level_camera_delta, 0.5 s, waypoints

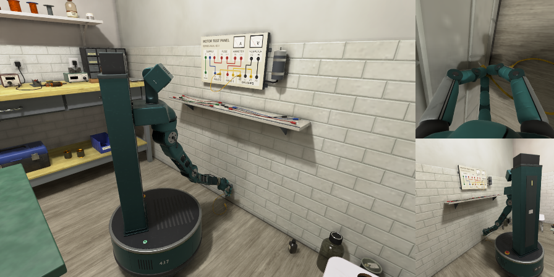R 177 1023 1403, 50 85 18, -79 53 -30, 4, tips 0 -5 148, 11 6 150, -11 6 150. Base. Camera 1133, 0 37 93, 100 -1 0

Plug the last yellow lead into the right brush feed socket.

R500490500500500500497t500498501i481495489m520495489
